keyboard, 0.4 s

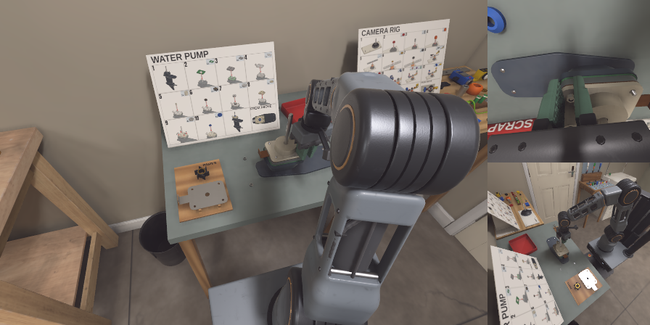R 178 491 475, -3 100 2, -92 -2 -39, 15. Base. Head -14 49. Camera 590, 0 75 66, 100 0 0

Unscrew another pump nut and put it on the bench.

> a5 s1 k1 e19 x15
